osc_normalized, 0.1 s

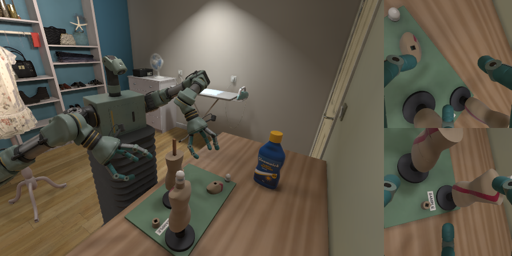R 509 -193 267, 47 58 -66, 86 -46 21, 103, tips 0 -74 147, 60 35 147, -31 18 147. L 598 103 246, 58 3 -81, 81 3 58, 91, tips 0 51 147, 46 -26 147, -49 -28 147. Base. Camera 990 -461 647, -60 69 -40, 75 66 3

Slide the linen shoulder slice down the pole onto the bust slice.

[0.000, 0.000, 0.000, 0.000, 0.000, 0.000, -0.46, 0.000, 0.000, 0.000, 0.000, 0.000, 0.000, 0.000, 0.000, 0.000, 0.013, 0.025, -0.055, -0.004, 0.016, 0.116, -0.27, 0.000, 0.000, 0.000, 0.000, 0.000, 0.000, 0.000, 0.000, 0.000, 0.000, 0.000, 0.000]
